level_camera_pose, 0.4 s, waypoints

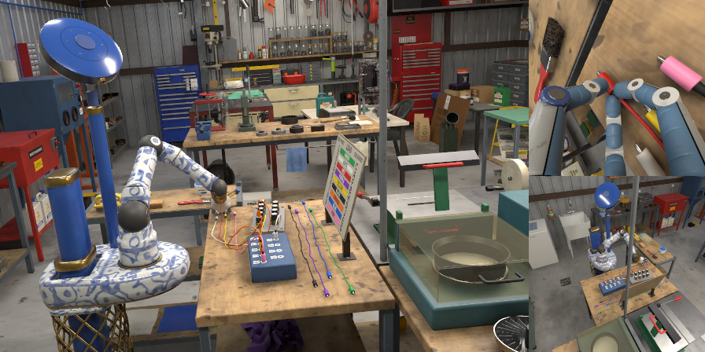R -250 772 2154, -6 68 73, 4 73 -68, 9, tips 0 -19 147, 8 0 142, -9 0 143. Base. Camera 1685, -2 27 96, 100 7 0
R438693789494568573504573432009t500500500i500500500m500500500 B500500500

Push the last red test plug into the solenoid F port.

R438691788498572569516568429008t500501500i483497490m517497490
